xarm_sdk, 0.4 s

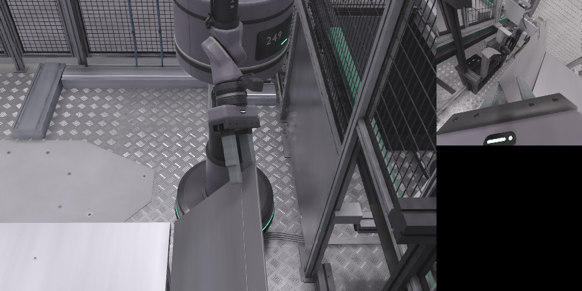R 416 -411 195, 64 -43 -64, -7 -86 50, 40. Camera 779 -870 898, -47 50 -73, 72 70 1
arm.set_servo_cartesian([416.4, -411.4, 194.6, 141.8, -35.3, 20.0])
arm.set_gripper_position(308)

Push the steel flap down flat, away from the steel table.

arm.set_servo_cartesian([460.5, -370.4, 133.5, 133.8, -25.3, 35.4])
arm.set_gripper_position(302)
